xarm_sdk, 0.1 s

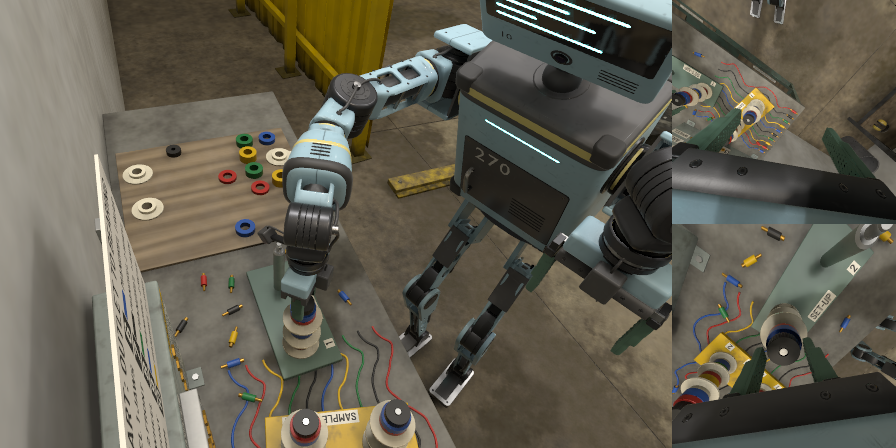R 637 -91 992, 1 1 -100, -90 -44 -1, 50. L 507 268 1259, 0 0 -100, 0 100 0, 110. Base. Camera 985 259 1755, -51 -44 -74, -72 69 9
right.set_servo_cartesian([637.2, -91.3, 992.5, -179.4, 0.3, -63.8])
right.set_gripper_position(388)
left.set_servo_cartesian([506.6, 268.0, 1258.9, -179.9, 0.1, 180.0])
left.set_gripper_position(850)
base.move(0.0, 0.0, 0.0)

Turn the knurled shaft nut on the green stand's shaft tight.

right.set_servo_cartesian([637.3, -91.5, 992.4, -179.4, 0.2, -37.3])
left.set_servo_cartesian([506.3, 268.1, 1259.2, -179.9, 0.1, 180.0])
